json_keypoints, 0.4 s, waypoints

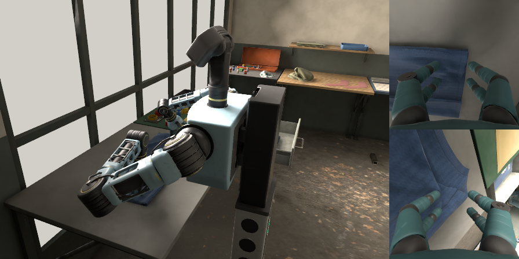R 388 -530 806, -32 -44 -84, -49 -68 55, 49, tips 19 -33 131, 19 33 131, -19 33 131, -19 -33 131. L 345 10 806, 0 -5 -100, -2 100 -5, 49, tips 19 33 131, 19 -33 131, -19 -33 131, -19 33 131. Base. Camera -192 886 1512, 31 -86 -40, -94 -35 3
{"right": {"points": [426.0, -477.0, 906.1, 404.4, -506.6, 786.7, 370.7, -553.7, 824.6], "thumb": [18.8, -32.6, 131.2], "index": [18.6, 32.8, 131.3], "middle": [-18.6, 33.1, 130.8], "ring": [-18.6, -32.8, 130.9]}, "left": {"points": [344.6, 15.7, 925.8, 343.8, 44.1, 804.2, 345.4, -25.0, 807.7], "thumb": [18.6, 32.7, 131.0], "index": [18.6, -32.7, 130.9], "middle": [-18.6, -33.1, 131.0], "ring": [-18.6, 32.6, 130.9]}, "base": [0.0, 0.0, 0.000]}

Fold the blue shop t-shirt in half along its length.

{"right": {"points": [400.1, -512.3, 958.1, 405.9, -504.9, 833.5, 366.2, -560.5, 847.9], "thumb": [18.8, -32.8, 131.2], "index": [18.6, 33.2, 131.3], "middle": [-18.6, 33.4, 130.9], "ring": [-18.6, -32.6, 131.0]}, "left": {"points": [344.6, 15.8, 925.8, 343.9, 44.4, 804.2, 345.5, -25.0, 807.7], "thumb": [18.6, 32.9, 131.7], "index": [18.6, -33.0, 131.0], "middle": [-18.6, -33.3, 131.1], "ring": [-18.6, 33.4, 130.9]}, "base": [0.0, 0.1, 0.000]}
